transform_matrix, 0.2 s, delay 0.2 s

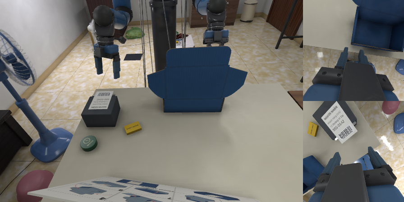R 467 -253 933, 25 -11 -96, -47 -88 -2, 88. L 406 213 932, 50 -3 -86, -4 -100 1, 34. Base. Camera 1109 -7 1323, -75 -8 -65, -4 100 -8
right matrix: 0.844 -0.473 0.251 0.467 -0.461 -0.881 -0.108 -0.253 0.272 -0.024 -0.962 0.933; gripper: 0.088
left matrix: 0.863 -0.039 0.505 0.406 -0.030 -0.999 -0.026 0.213 0.505 0.007 -0.863 0.932; gripper: 0.034
base: 0.000 0.000 0.000

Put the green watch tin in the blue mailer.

right matrix: 0.846 -0.473 0.244 0.468 -0.463 -0.881 -0.103 -0.253 0.264 -0.026 -0.964 0.931
left matrix: 0.864 -0.039 0.503 0.408 -0.030 -0.999 -0.026 0.213 0.503 0.007 -0.864 0.931
base: 0.006 -0.003 0.011
